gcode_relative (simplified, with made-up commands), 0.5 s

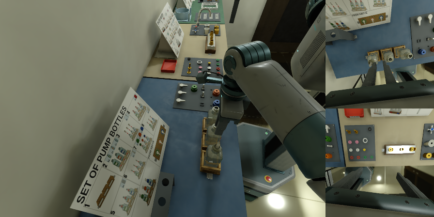R 439 -381 277, 0 0 -100, 0 -100 0, 128. L 394 421 210, 0 0 -100, 12 -99 0, 24. Base. Camera 441 742 662, 28 -58 -77, -93 -36 -7

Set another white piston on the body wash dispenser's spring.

T1 G91 G1 X0.2 Y-0.3 Z-0.2
T2 G91 G1 X32.0 Y-109.6 Z-19.9
